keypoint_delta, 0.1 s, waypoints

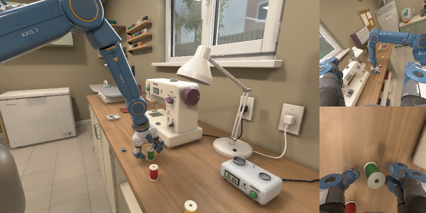R -46 349 584, 19 96 19, 80 -26 54, 45, tips 0 -35 116, 15 33 117, -15 33 118. L -547 -195 694, 84 16 -52, -54 38 -75, 115, tips 0 72 116, 15 -71 117, -15 -71 117. Camera 388, 0 26 97, 100 1 0

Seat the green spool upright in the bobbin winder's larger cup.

R500476500497502498504499503t500500500i500500500m500500500 L500500499
